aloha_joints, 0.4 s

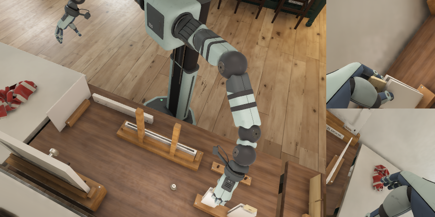R joints 147 42 42 122 53 4 -18, 492 -215 349, 0 0 -100, 100 0 0, 81, tips 13 -10 103, 18 89 104, 3 90 105, -11 90 102. L joints 144 64 -48 59 -26 -23 -30, 359 741 217, 1 0 -100, -90 -44 0, 13, tips 13 -23 105, 17 -49 106, 3 -48 105, -11 -47 103. Torso joints 815. Base. Camera 647 765 1007, -36 -46 -81, -82 58 4
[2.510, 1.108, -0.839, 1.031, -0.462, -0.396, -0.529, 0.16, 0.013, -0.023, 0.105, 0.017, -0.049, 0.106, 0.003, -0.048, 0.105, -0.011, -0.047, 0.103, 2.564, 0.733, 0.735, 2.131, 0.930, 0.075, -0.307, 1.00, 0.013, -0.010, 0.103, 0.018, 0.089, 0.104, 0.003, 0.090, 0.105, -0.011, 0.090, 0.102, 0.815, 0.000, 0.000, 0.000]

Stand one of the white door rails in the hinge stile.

[2.606, 0.890, -0.914, 1.281, -0.278, -0.254, -0.306, 0.00, 0.019, -0.068, 0.078, 0.016, -0.021, 0.091, 0.004, -0.037, 0.099, -0.009, -0.037, 0.098, 2.563, 0.733, 0.734, 2.129, 0.928, 0.075, -0.309, 1.00, 0.013, -0.010, 0.103, 0.018, 0.089, 0.104, 0.003, 0.090, 0.105, -0.011, 0.090, 0.102, 0.815, 0.000, 0.000, 0.000]
